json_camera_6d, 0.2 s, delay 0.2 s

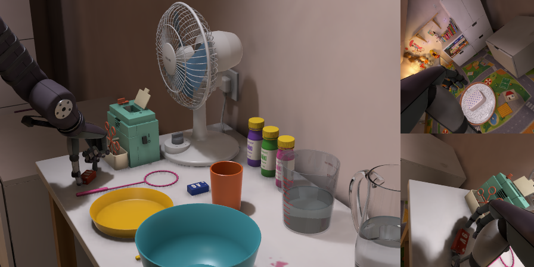R -275 95 1511, 8 92 37, 32 -38 87, 41, tips 15 3 139, 15 81 140, 7 35 80, -9 32 70, -22 32 62. L -786 -119 1212, 1 92 39, 45 34 -82, 114, tips 15 24 137, 21 -109 141, 4 -109 141, -13 -110 136, -28 -111 118. Camera 1421, -2 -92 -40
{"right": {"position": [-0.275, 0.095, 1.511], "rotation": [-0.942, -0.051, 0.330, 0.324, -0.379, 0.867], "gripper": 0.041, "thumb": [0.015, 0.003, 0.139], "index": [0.015, 0.081, 0.140], "middle": [0.007, 0.035, 0.080], "ring": [-0.009, 0.032, 0.070], "little": [-0.022, 0.032, 0.062]}, "left": {"position": [-0.786, -0.119, 1.212], "rotation": [0.891, -0.191, 0.412, 0.454, 0.345, -0.821], "gripper": 0.114, "thumb": [0.015, 0.024, 0.137], "index": [0.021, -0.109, 0.141], "middle": [0.004, -0.109, 0.141], "ring": [-0.013, -0.110, 0.136], "little": [-0.028, -0.111, 0.118]}}

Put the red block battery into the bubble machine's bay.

{"right": {"position": [-0.275, 0.095, 1.511], "rotation": [-0.942, -0.051, 0.330, 0.324, -0.379, 0.867], "gripper": 0.022, "thumb": [0.015, 0.014, 0.139], "index": [0.015, 0.068, 0.140], "middle": [0.007, 0.035, 0.080], "ring": [-0.009, 0.032, 0.069], "little": [-0.022, 0.032, 0.062]}, "left": {"position": [-0.786, -0.119, 1.212], "rotation": [0.891, -0.192, 0.412, 0.454, 0.346, -0.821], "gripper": 0.114, "thumb": [0.015, 0.024, 0.137], "index": [0.021, -0.109, 0.141], "middle": [0.004, -0.109, 0.141], "ring": [-0.013, -0.110, 0.136], "little": [-0.028, -0.111, 0.118]}}
